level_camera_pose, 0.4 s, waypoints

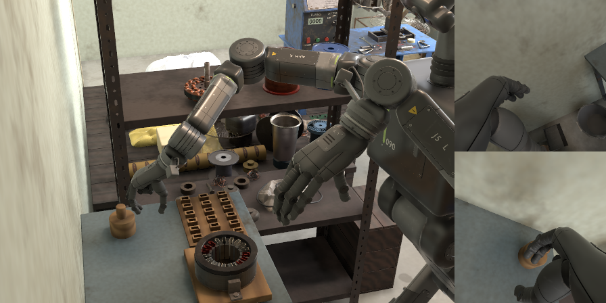R -201 856 1186, 0 100 1, -100 0 10, 42, tips 15 16 125, 24 73 125, 6 73 125, -10 40 66, -21 39 60. L 136 532 752, 0 100 0, 94 0 34, 96, tips 15 12 123, 21 -106 124, 4 -106 125, -13 -107 122, -28 -104 102. Camera 964, 0 50 86, 100 0 0
R450714547500600501400500510042t500500500i500500500m500500500r500500500l500500500 L534633438500600500594500534096t500500500i500500500m500500500r500500500l500500500

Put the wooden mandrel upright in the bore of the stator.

R433714557500600500400500510030t500508499i500497500m500498500r499500499l500501499
